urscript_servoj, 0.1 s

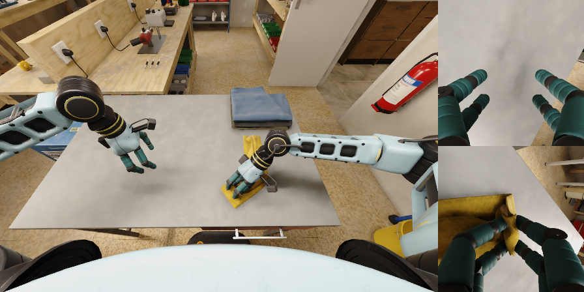R joints 77 52 -101 122 -73 57 113, 289 -52 158, -35 50 -79, -46 64 61, 1, tips 18 -9 130, 19 8 132, -19 9 132, -19 -9 131. L joints 71 75 -65 133 96 -92 77, 357 229 266, 0 -14 -99, -94 -34 5, 58, tips 19 37 131, 19 -37 131, -19 -37 131, -19 38 131. Torso joints 692. Base. Head 0 55. Camera 125 0 661, 57 0 -82, 0 -100 0
servoj([1.3414, 0.9141, -1.7608, 2.1362, -1.2785, 0.9893, 1.9736]) # right
rq_move(252) # right
set_thumb([0.018, -0.009, 0.130]) # right
set_index([0.019, 0.008, 0.132]) # right
set_middle([-0.019, 0.009, 0.132]) # right
set_ring([-0.019, -0.009, 0.131]) # right
servoj([1.2454, 1.3109, -1.1333, 2.3138, 1.6674, -1.5971, 1.3442]) # left
rq_move(122) # left
set_thumb([0.019, 0.037, 0.131]) # left
set_index([0.019, -0.037, 0.131]) # left
set_middle([-0.019, -0.037, 0.131]) # left
set_ring([-0.019, 0.038, 0.131]) # left
set_torso([0.692])
set_base([0.000, 0.000, 0.0000])
set_head([-0.0014, 0.9585])

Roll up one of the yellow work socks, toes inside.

servoj([1.3415, 0.9128, -1.7611, 2.1353, -1.2789, 0.9897, 1.9734]) # right
rq_move(255) # right
set_thumb([0.018, 0.018, 0.113]) # right
set_index([0.019, -0.034, 0.098]) # right
set_middle([-0.019, -0.031, 0.099]) # right
set_ring([-0.019, 0.031, 0.099]) # right
set_thumb([0.019, 0.038, 0.131]) # left
set_index([0.019, -0.038, 0.131]) # left
set_middle([-0.019, -0.038, 0.131]) # left
set_base([0.000, 0.000, -0.0002])
